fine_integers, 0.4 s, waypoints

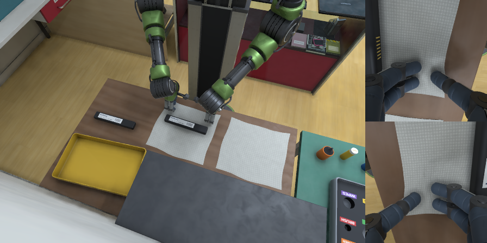R 231 -113 16, 0 0 -100, 100 -6 -1, 13, tips 0 -15 144, 12 15 146, -12 15 145. L 243 79 16, 1 0 -100, -100 5 -1, 13, tips 0 14 144, 12 -15 146, -12 -16 146. Base. Camera 763 120 902, -45 -16 -88, -29 96 -2
23059,-11339,1598,-22792,-21548,32,1326,0,-1550,14431,1151,1494,14563,-1152,1479,14550,24288,7870,1616,-21617,22704,-31,1258,0,1449,14430,1152,-1457,14579,-1151,-1580,14594,0,0,0

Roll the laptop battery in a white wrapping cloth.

23059,-11339,1398,-22738,-21681,-53,0,0,280,13676,1152,-4,14080,-1152,19,14062,24293,7884,1305,-21623,22703,5,0,0,-178,13728,1151,-1,14045,-1151,-122,14058,42,0,0
